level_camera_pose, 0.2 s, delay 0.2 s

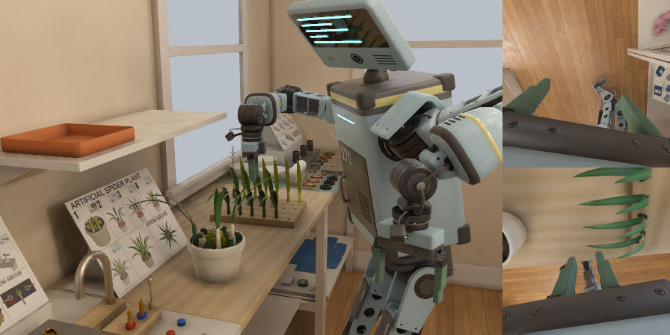R 2 444 1669, 4 100 0, 23 0 97, 31. L 292 459 886, 1 100 -2, -71 2 71, 110. Base. Camera 686, 0 24 97, 100 2 0
R500611667504600500523500597031 L573615471501600498429502571110 B500500500

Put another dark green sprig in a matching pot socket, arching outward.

R510613681501600500583499556031
